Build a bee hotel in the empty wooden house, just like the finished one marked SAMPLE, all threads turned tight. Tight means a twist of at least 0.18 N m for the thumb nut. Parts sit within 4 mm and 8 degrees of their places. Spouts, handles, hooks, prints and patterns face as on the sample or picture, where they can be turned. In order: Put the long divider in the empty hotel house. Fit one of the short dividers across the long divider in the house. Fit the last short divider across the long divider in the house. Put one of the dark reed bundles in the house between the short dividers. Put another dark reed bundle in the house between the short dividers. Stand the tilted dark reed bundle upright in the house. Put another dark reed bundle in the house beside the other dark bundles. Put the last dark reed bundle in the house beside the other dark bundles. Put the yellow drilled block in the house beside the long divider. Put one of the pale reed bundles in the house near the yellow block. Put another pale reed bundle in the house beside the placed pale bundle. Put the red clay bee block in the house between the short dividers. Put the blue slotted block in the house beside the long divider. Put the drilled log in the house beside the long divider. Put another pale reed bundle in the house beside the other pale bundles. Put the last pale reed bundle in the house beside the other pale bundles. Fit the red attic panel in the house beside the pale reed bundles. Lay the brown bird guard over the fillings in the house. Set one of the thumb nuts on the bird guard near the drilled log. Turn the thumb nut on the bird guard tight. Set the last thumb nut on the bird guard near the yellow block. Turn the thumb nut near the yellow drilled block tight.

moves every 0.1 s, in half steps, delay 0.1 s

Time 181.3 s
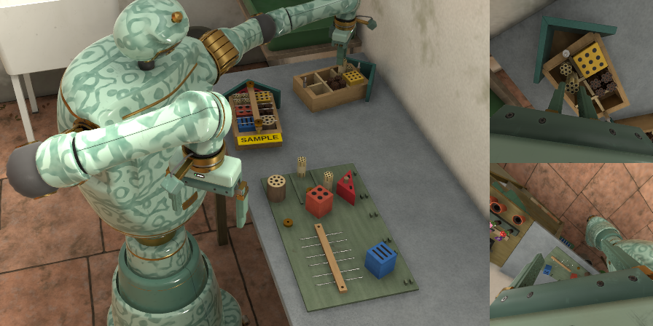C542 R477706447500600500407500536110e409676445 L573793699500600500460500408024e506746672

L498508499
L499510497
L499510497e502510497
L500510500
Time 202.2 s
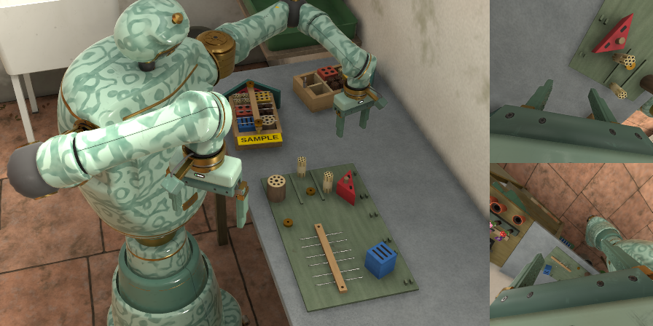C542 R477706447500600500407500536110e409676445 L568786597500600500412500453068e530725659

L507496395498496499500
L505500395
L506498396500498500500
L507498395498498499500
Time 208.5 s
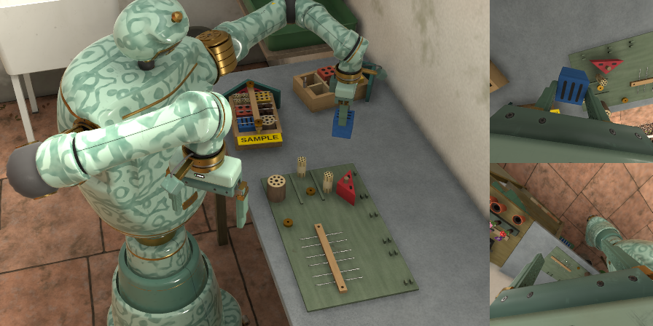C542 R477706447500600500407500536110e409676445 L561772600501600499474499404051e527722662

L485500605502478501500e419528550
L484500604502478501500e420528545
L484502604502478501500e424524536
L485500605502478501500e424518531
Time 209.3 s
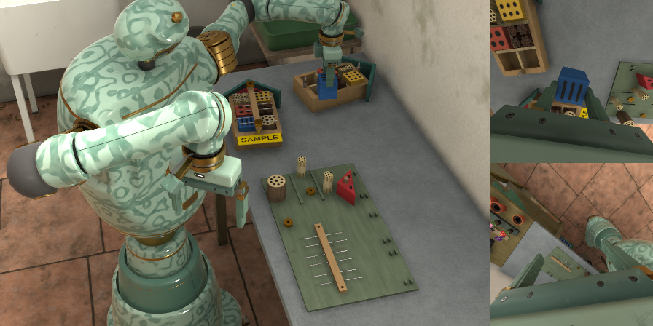C542 R477706447500600500407500536110e409676445 L555773646501600499507499400051e493732680

L485500605502478501500e452510507
L485500605502478501500e462510503
L485502605502476501500e470510502
L486506601503476499500e474514500
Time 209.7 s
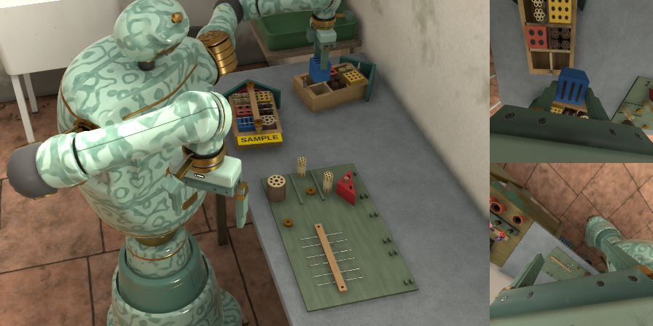C542 R477706447500600500407500536110e409676445 L552773668500600499523499403051e483735681

L486516589503478499500e482518498
L489526574500482500500e491522496
L492538555501490498500e494530494
L496546536503496499500e496534492
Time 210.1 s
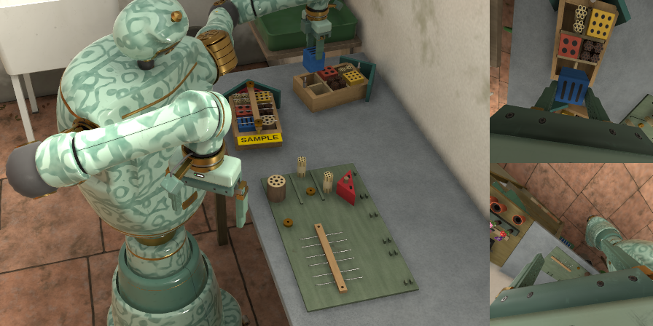C542 R477706447500600500407500536110e409675445 L549777686500600498537498407051e479739681

L497540519e500530493
L500528507
L499514502
hold
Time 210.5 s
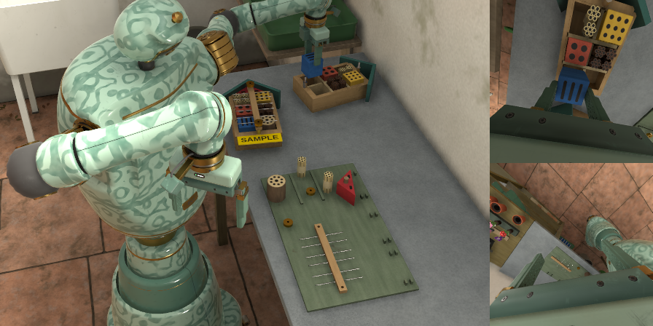C542 R477706447500600500407500536110e409676445 L549785690500600500538499408051e478745679

L500500500
hold
hold
hold
hold
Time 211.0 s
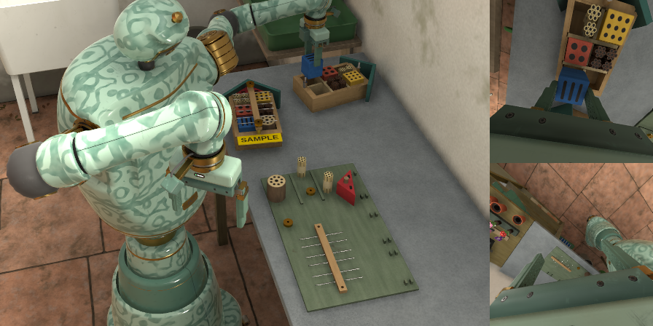C542 R477706447500600500407500536110e409676445 L549785690500600500538499408051e478746679

L497500501
L497506501
L500510500
L500510500
L500508500
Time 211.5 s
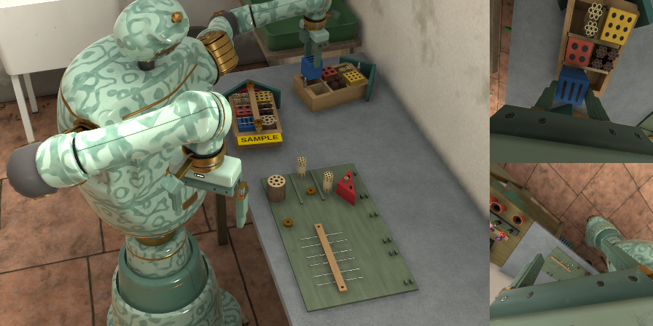C542 R477706447500600500407500536110e409676445 L549787690500600500538500407051e478747679

L498508499
L498510499
L500510500
L500508500
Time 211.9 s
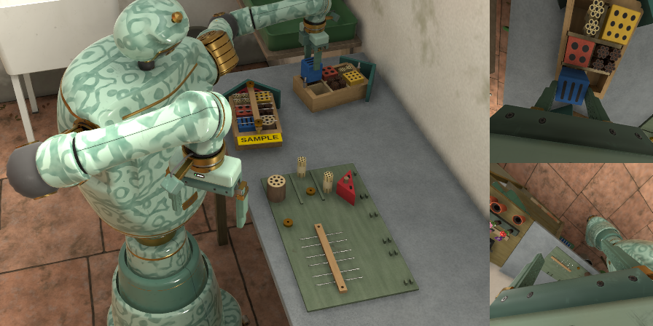C542 R477706447500600500407500536110e409676445 L549789690500600500538500408051e478748678

L500508500
L499510502e501512496
L499510502e501512496
L498508499e501512496
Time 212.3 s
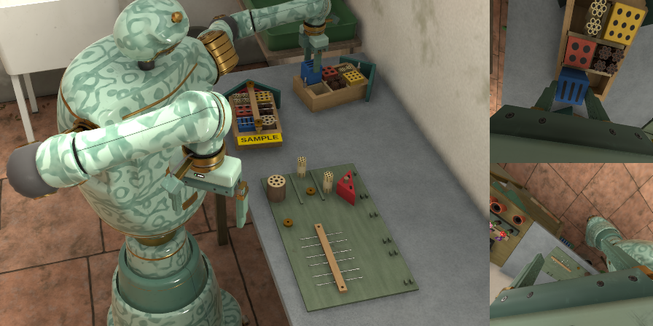C542 R477706447500600500407500536110e409676445 L549792690500600500538499408051e478749678

L498508499e499508497
L500510500
L500510500
L500508500
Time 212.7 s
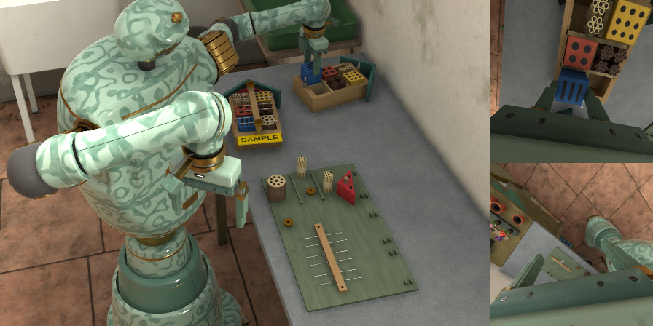C542 R477706447500600500407500536110e409676445 L549794690500600500538500408051e478751677

L500508500
L498510499
L498510499
L500508500
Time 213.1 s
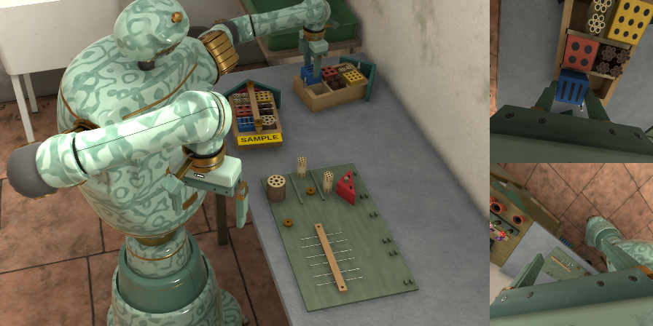C542 R477706447500600500407500536110e409676445 L549796690500600500538500408051e478753677

L500508500
L500510500
L500510500
L500508500
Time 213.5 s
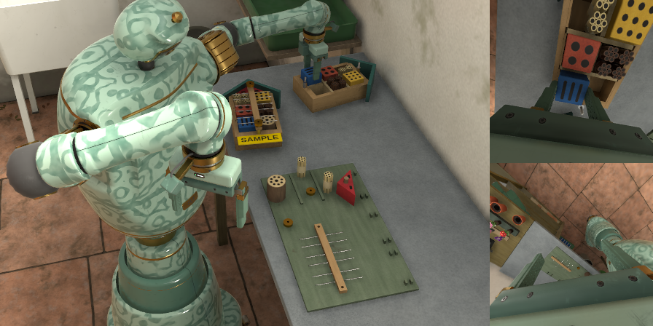C542 R477706447500600500407500536110e409676445 L549799690500600500538500408051e478754676

L497508501e499512494
L497510501
L500510500
L500508500
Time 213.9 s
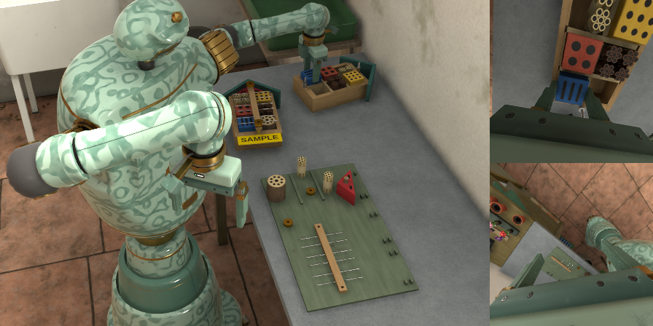C542 R477706447500600500407500536110e409676445 L549801690500600500538500408051e478756675

L500508500
L500508500
L500498500
hold
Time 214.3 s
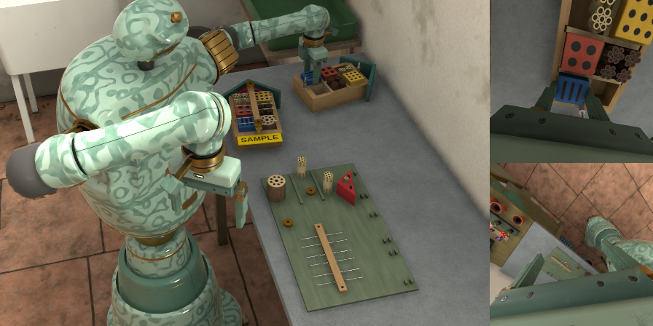C542 R477706447500600500407500536110e409676445 L549802690501600500538500408051e478757675

L500500500
hold
hold
hold
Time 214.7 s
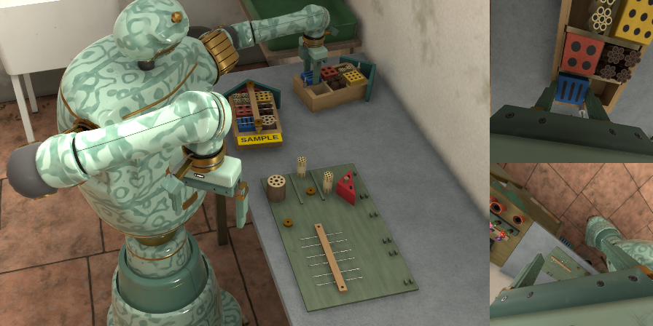C542 R477706447500600500407500536110e409676445 L549802690501600500538500408051e478756675

L500500500500500500510
L499500502500500500506
hold
hold
hold
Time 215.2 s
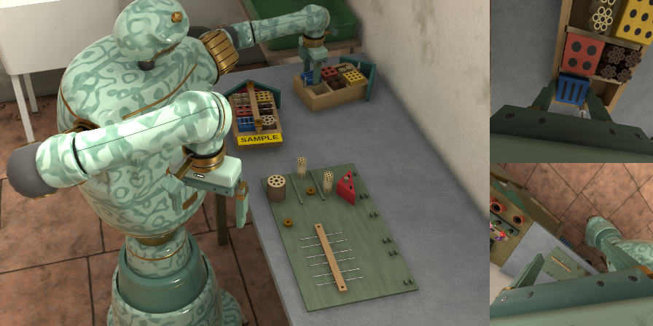C542 R477706447500600500407500536110e409676445 L549802690500600500538500408057e478756675

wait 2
Le494470513
Le492444523
Le493432524
Le496430521
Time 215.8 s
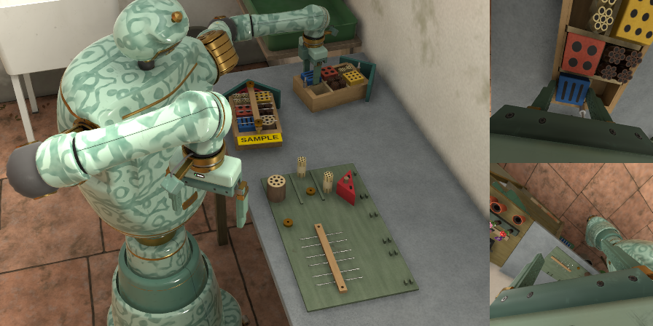C542 R477706447500600500407500536110e409676445 L549802690500600500538500408057e477750678

L500496500e499436516
Le501436513
Le509434508
Le513420509
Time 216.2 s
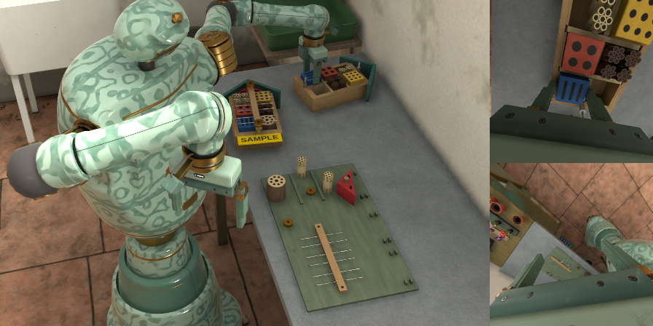C542 R477706447500600500407500536110e409676445 L549802690501600500538499408057e477737681

Le517432504
L499498502e517440499
Le524440497
Le523442494
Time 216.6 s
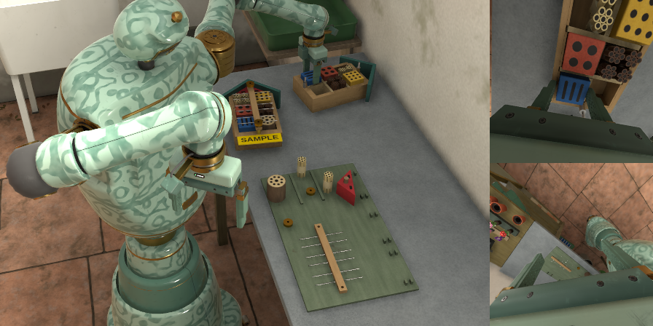C542 R477706447500600500407500536110e409676445 L549802690500600500538500407057e481722682

Le525446490
Le527450489
hold
L500498500e507488497
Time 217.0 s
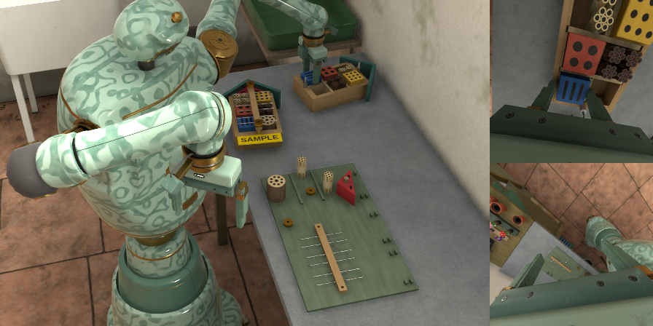C542 R477706447500600500407500536110e409676445 L549802690500600500538500407057e487710680

hold
hold
hold
L500492500
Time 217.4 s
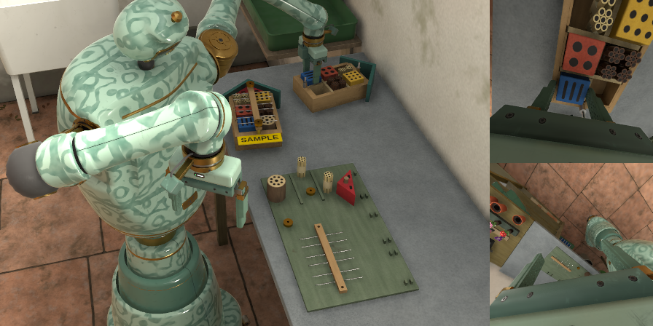C542 R477706447500600500407500536110e409676445 L549802690500600500538499407057e488708680

L499482502
L497466501
L500454500
L500450500
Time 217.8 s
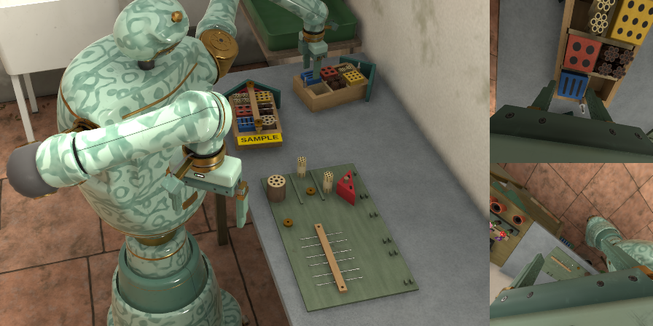C542 R477706447500600500407500536110e409676445 L549797690500600500538500407057e486706680

L500452500
L500464500
L500478500
L500490500
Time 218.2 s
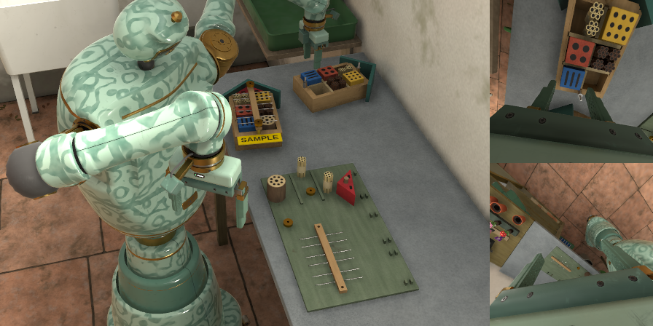C542 R477706447500600500407500536110e409676445 L549788690500600500538500407057e484702679

L500496500
hold
hold
B498501499
B493505494
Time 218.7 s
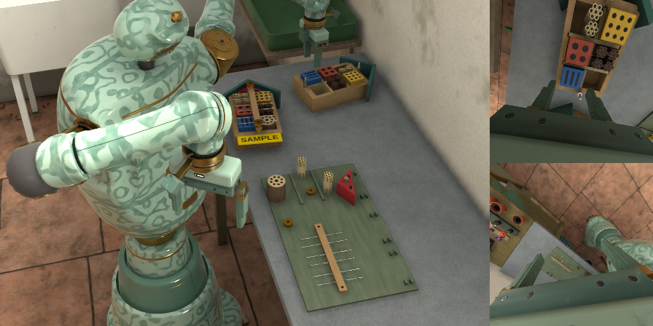C542 R477706447500600500407500536110e409676445 L549787690500600500538499407057e483701679

B485511488
B478516483
B473520480
B469523477
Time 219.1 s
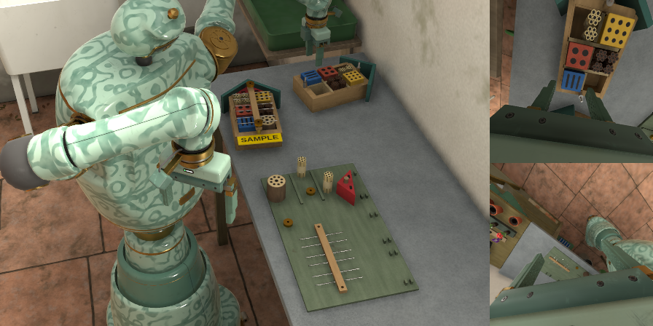C542 R471706452500600500408500539110e403676452 L551787693500600500535500406057e485701684

B468525475
B468524475
B470522477
B475519480
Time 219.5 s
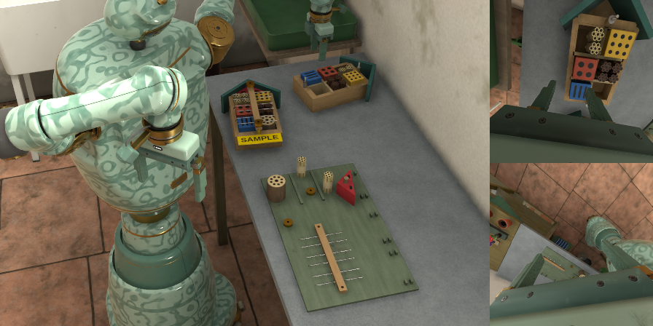C542 R458706466500600500411500545110e390676471 L555787700500600499528499404057e489701696

B481515484
B487509490
hold
hold
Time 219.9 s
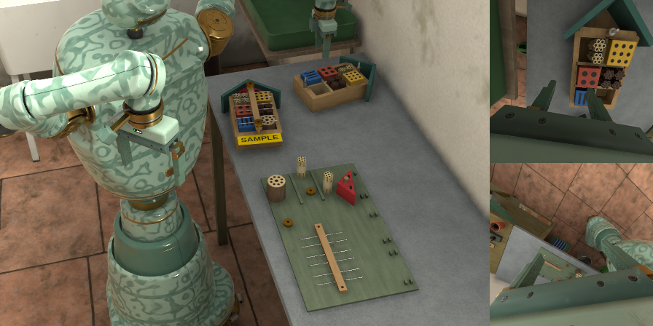C542 R450705476500600500413500550110e382676484 L558787705500600499523499403057e492701703

hold
hold
hold
hold
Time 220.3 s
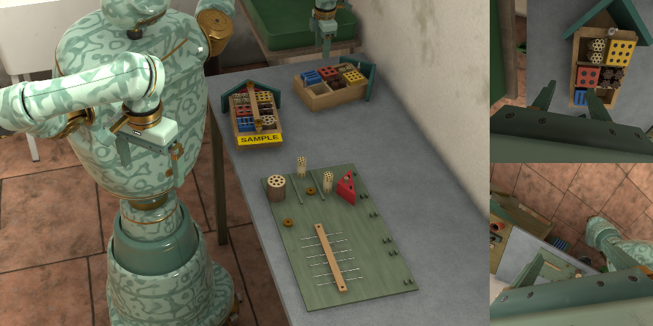C542 R450706475500600500413500550110e382676484 L558787704500600500523500403057e492701703

hold
hold
L497500486500504500510
L493500471500508500500
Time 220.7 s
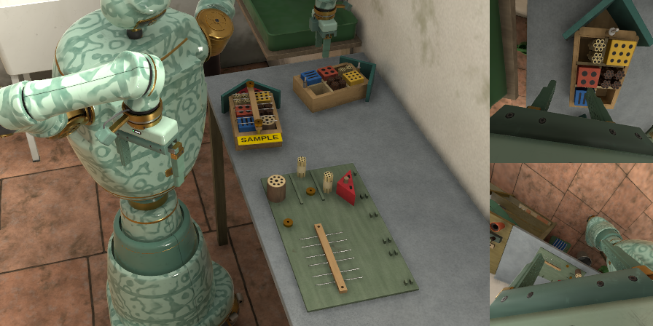C542 R450706476500600500413500550110e382676484 L558787704500600500523499403057e492701703

L489498445500516500500
L485498421500524500500
L484500405500528500500
L481500399500530500500e509498497
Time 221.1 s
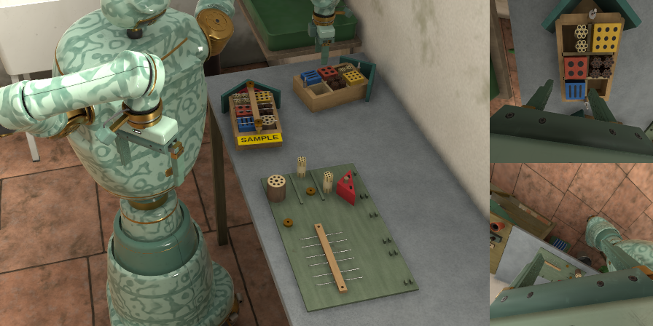C542 R450706476500600500413500550110e382676484 L556787693500600500511500401067e491699703

L480500396499530502500e514502497
L480500396497532501500e523502494
L481500394498532499500e533506490
L481500394500530500500e541510489
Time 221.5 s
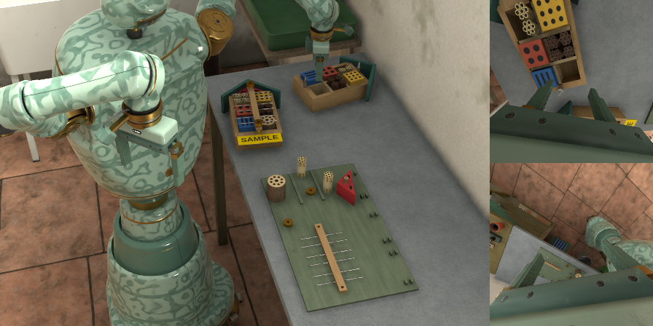C542 R450706476500600500413500550110e382675484 L552787670500600500488500401067e495698702

L480500396499530502500e549516484
L482500397499530502500e554522483
L480500396498532499500e560530478
L479500397498532499500e564536473
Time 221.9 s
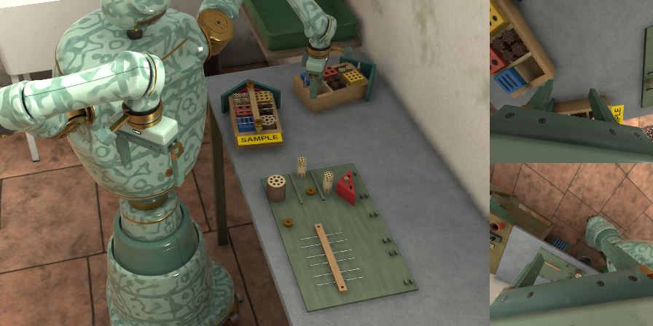C542 R450706476500600500413500550110e382676484 L547787647500600500465500406067e506702698

L477500396500532500500e571548468
L475500397500532500500e574560460
L472500397499534502500
L469500398499534502500
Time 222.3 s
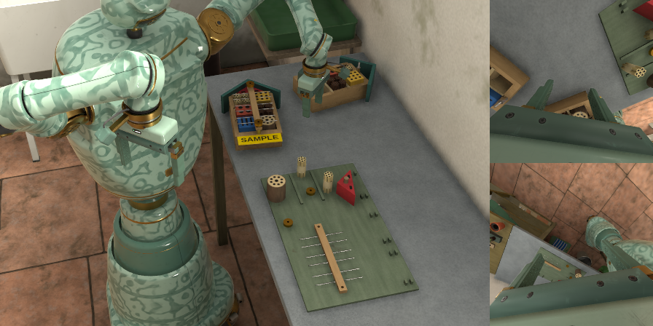C542 R450705476500600500413500550110e382675484 L542787624501600500443501418067e521712691

L464500399500530500500
L461500400498528499500
L457500402498530499500
L453500404500530500500
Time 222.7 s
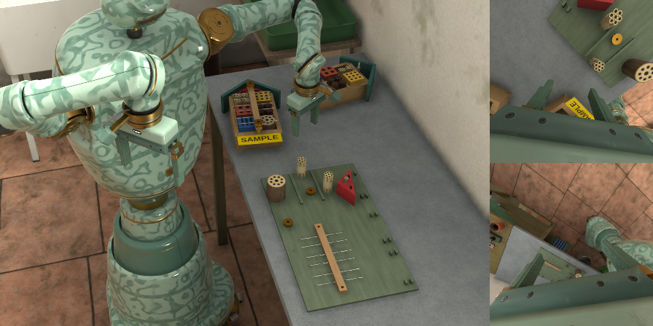C542 R450706476500600500413500550110e382675484 L534787602500600500425500434067e536730674

L450500405500530500500
L449500406500532500500
L449504414499534502500
L452512420499534502500
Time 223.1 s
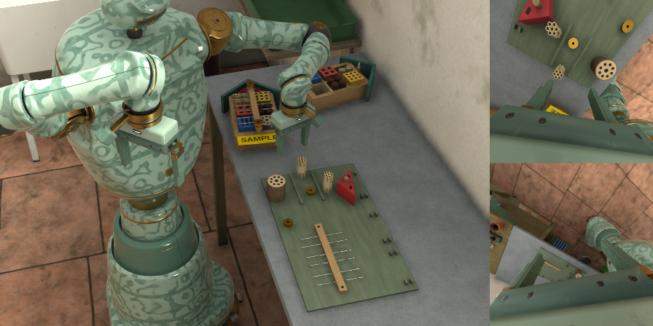C542 R450706476500600500413500550110e382675484 L524787581501600500412501453067e545743649

L461522436498524499500
L472528452498512499500
L483532475
L492528490
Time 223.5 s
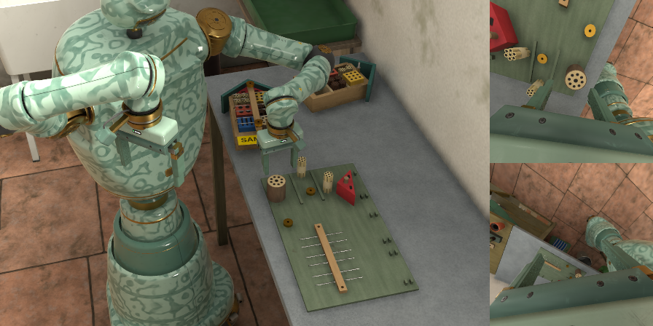C542 R450706475500600500413500550110e382675484 L515791566501600500405501470067e545750631

L498516499
hold
hold
hold
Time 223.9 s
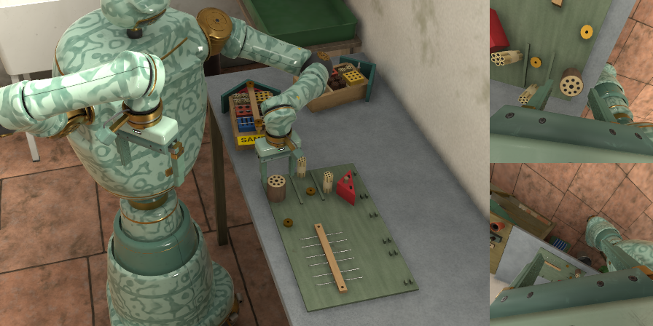C542 R450706476500600500413500550110e382675484 L514795565501600500405500470067e544753630

hold
L499508502
L499516502
L497524501
L497528501499498502500
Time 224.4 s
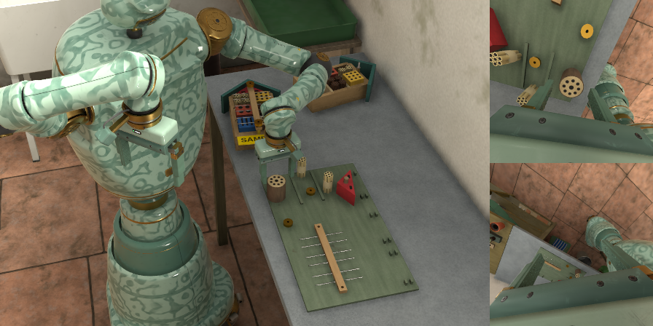C542 R450706476500600500413500550110e382675484 L514797565500600500405500470067e543754630

L499524502e490524508
L502518501500500500500
L500510500
hold
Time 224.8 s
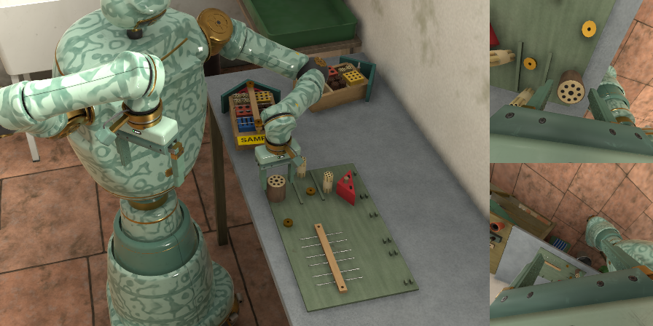C542 R450706476500600500413500550110e382676484 L514803565500600499405500469067e541758632

hold
L499500502500500500477
hold
hold
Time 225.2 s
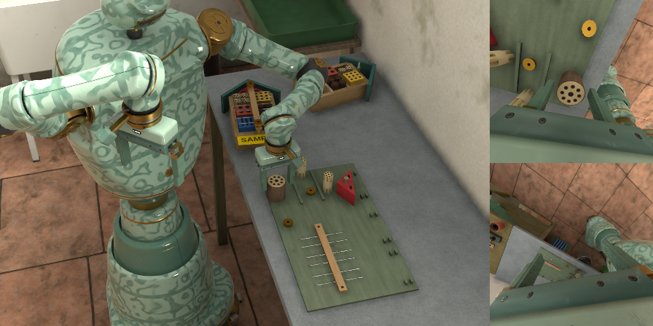C542 R450706476500600500413500550110e382676484 L514803565500600500405500469051e541759632

hold
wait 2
L500486500
L500472500
L500452500
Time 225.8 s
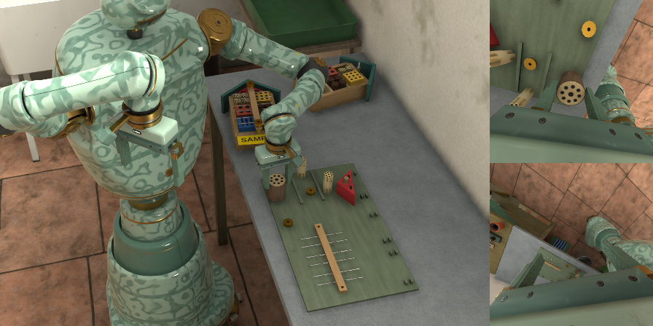C542 R450706476500600500413500550110e382676484 L514801565500600499405500469050e542758631

L500434500
L499424502
L501422506e518444490
L512422522500502500500e516444513
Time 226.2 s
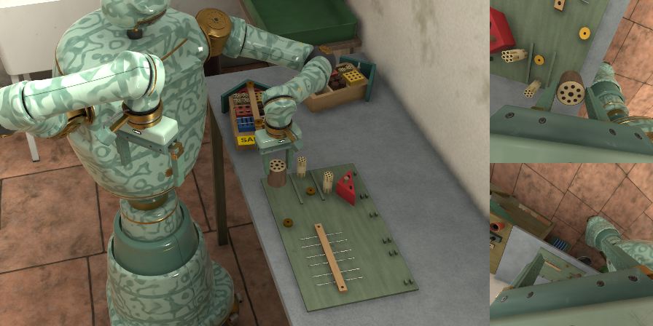C542 R450706476500600500413500550110e382676484 L514787565500600499405500470050e546748629

L527426542500504500500e513444542
L539446564500512500500e504460574
L548470580502518501500e493478598
L551488589502520501500
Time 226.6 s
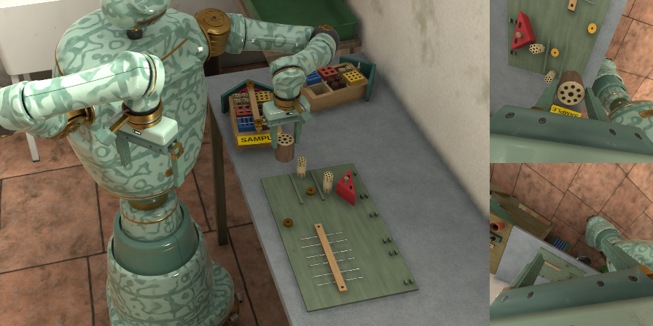C542 R450706475500600500413500550110e382676484 L521773576500600499403500476050e548737638

L551498589503518499500
L549500590501518498500
L546500593501516498500
L541500597501516498500
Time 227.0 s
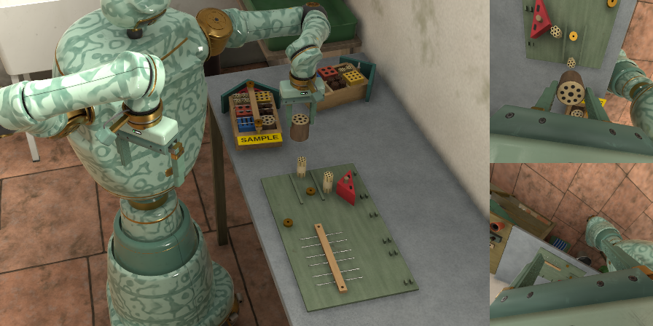C542 R450706475500600500413500550110e382676484 L532772595500600499401500490050e542733663

L537498596503516499500
L534498597502518501500
L531498598500520500500
L528498600501520498500
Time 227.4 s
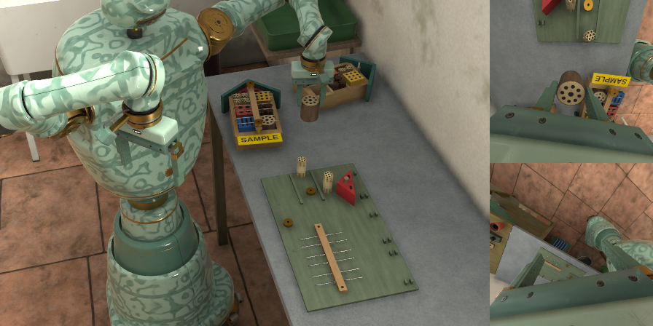C542 R450706476500600500413500550110e382675484 L540773616500600500400500502050e528718685

L525498600501520498500
L523498599500518500500e421470544
L523498599500518500500e425484537
L520498600500518500500e430490530
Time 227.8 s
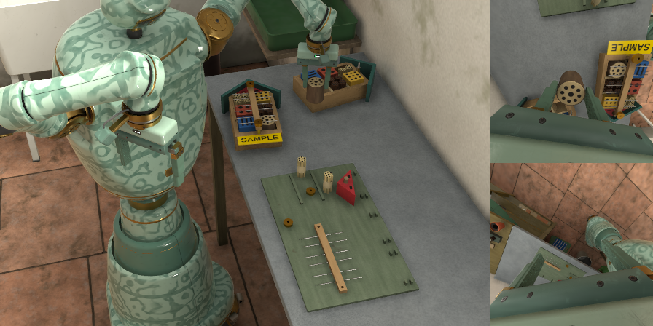C542 R449706476500600500413500550110e382675484 L546772638500600499401500516050e509706698

L520500600503518499500e437494526
L520502600503520499500e448504521
L518506596502520501500e457512517
L517516583500518500500
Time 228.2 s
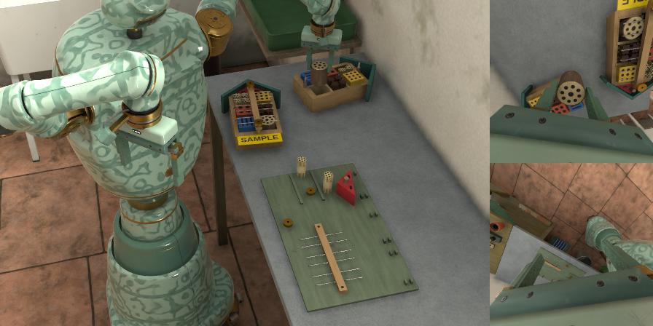C542 R449706476500600500413500550110e382676484 L551773660500600499405500530050e495705704

L514526569501514498500
L510536550503508499500
L506544530
L503540514
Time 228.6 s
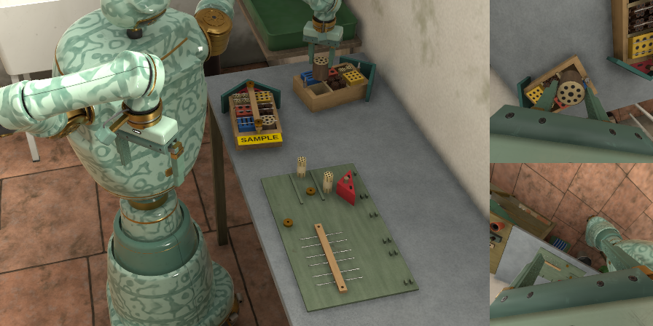C542 R449706476500600500413500550110e382676484 L554780674500600500408500538050e490708706

L499528504
L500514500
Le499510502
L500498500
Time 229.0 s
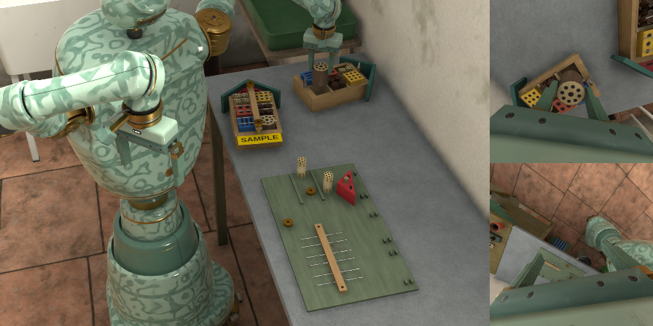C542 R450706476500600500413500550110e382676484 L554785675500600500408500538050e491711706

hold
hold
hold
L500502500
L501506498
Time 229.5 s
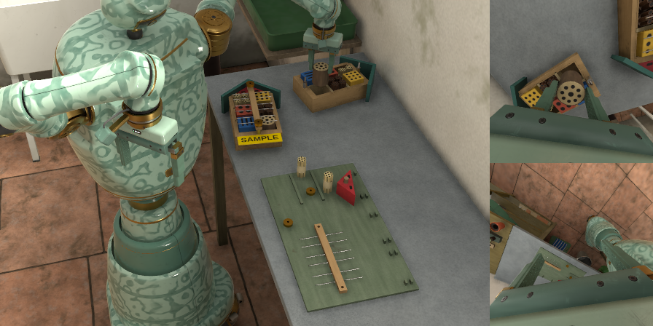C542 R450706476500600500413500550110e382676484 L554785675500600500408500538050e491712706

L501508498
L498510499
L498510499
L500508500
